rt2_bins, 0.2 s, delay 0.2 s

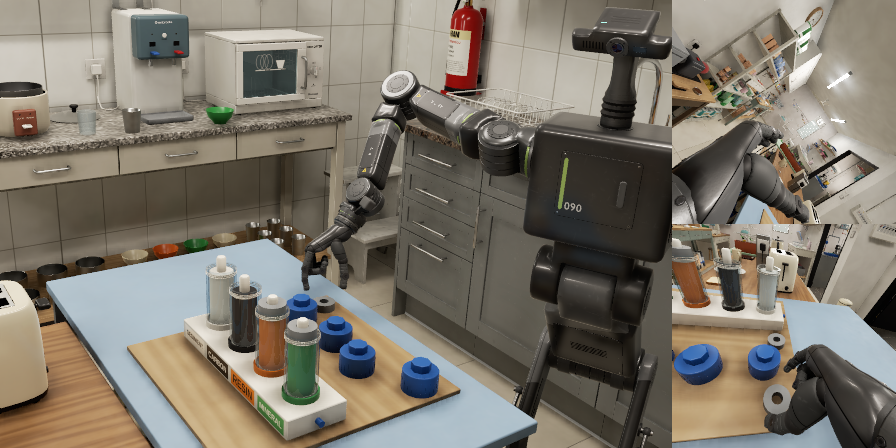R 271 -508 889, 32 28 -90, 67 -74 1, 46, tips 15 5 125, 15 88 126, 7 44 74, -10 40 66, -21 39 59. L 514 218 1238, 31 -94 16, -94 -32 -5, 96, tips 15 12 123, 21 -106 124, 4 -106 125, -13 -107 122, -28 -104 102. Base. Camera 1593 293 1610, -81 -48 -35, -52 85 4

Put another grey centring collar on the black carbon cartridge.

0 128 128 128 128 128 128 134 128 128 128 128 128 128 128 128 128 128 128 128 128 128 128 128 128 128 128 128 128 0 128 128 128 128 128 128 128 128 128 128 128 128 128 128 128 128 128 128
